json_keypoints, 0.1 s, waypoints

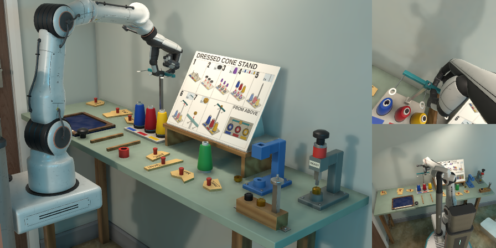R 655 163 1039, 4 0 -100, 100 -7 4, 0, tips 25 52 154, 27 78 156, 9 64 89, -14 61 79, -31 59 72. Base. Camera -618 -1506 1490, 61 74 -30, 77 -64 0
{"arm": {"points": [650.0, 162.9, 1159.0, 645.4, 164.0, 1038.7, 665.3, 162.7, 1039.6], "thumb": [25.3, 51.6, 153.8], "index": [27.3, 78.5, 156.1], "middle": [8.9, 63.9, 89.2], "ring": [-14.1, 61.3, 79.4], "little": [-31.1, 59.2, 71.7]}, "base": [0.0, 0.0, 0.000]}

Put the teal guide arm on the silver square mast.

{"arm": {"points": [649.8, 162.2, 1152.9, 645.7, 164.0, 1032.5, 665.6, 162.9, 1033.5], "thumb": [28.3, 64.7, 148.4], "index": [29.1, 65.9, 148.6], "middle": [8.9, 63.3, 89.5], "ring": [-14.3, 61.7, 79.1], "little": [-30.1, 58.3, 73.1]}, "base": [-0.1, -0.3, -0.001]}
